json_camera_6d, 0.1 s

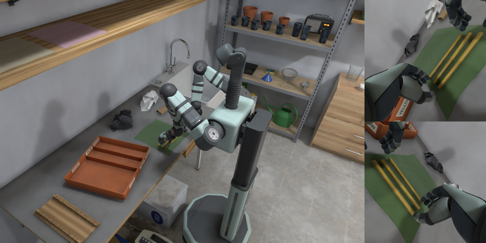R -14 53 1745, -8 77 63, -90 -33 29, 30, tips 13 17 105, 17 60 105, 4 60 105, -10 59 102. L -105 140 1634, -5 76 64, 77 44 -47, 31, tips 13 -17 105, 17 -61 105, 3 -61 105, -10 -61 102. Base. Camera 2039, 3 -78 -62
{"right": {"position": [-0.014, 0.053, 1.745], "rotation": [-0.428, 0.542, -0.723, -0.900, -0.328, 0.287], "gripper": 0.030, "thumb": [0.013, 0.017, 0.105], "index": [0.017, 0.060, 0.105], "middle": [0.004, 0.060, 0.105], "ring": [-0.010, 0.059, 0.102]}, "left": {"position": [-0.105, 0.140, 1.634], "rotation": [0.640, -0.473, 0.606, 0.767, 0.439, -0.467], "gripper": 0.031, "thumb": [0.013, -0.017, 0.105], "index": [0.017, -0.061, 0.105], "middle": [0.003, -0.061, 0.105], "ring": [-0.010, -0.061, 0.102]}, "base": [0.000, 0.000, 0.000]}

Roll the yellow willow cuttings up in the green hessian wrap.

{"right": {"position": [-0.005, 0.064, 1.744], "rotation": [-0.427, 0.538, -0.726, -0.902, -0.315, 0.296], "gripper": 0.022, "thumb": [0.013, 0.022, 0.105], "index": [0.017, 0.055, 0.105], "middle": [0.004, 0.055, 0.105], "ring": [-0.010, 0.055, 0.102]}, "left": {"position": [-0.093, 0.150, 1.634], "rotation": [0.640, -0.478, 0.602, 0.768, 0.425, -0.479], "gripper": 0.024, "thumb": [0.013, -0.021, 0.105], "index": [0.017, -0.056, 0.105], "middle": [0.003, -0.056, 0.105], "ring": [-0.010, -0.056, 0.102]}, "base": [0.000, 0.000, 0.000]}
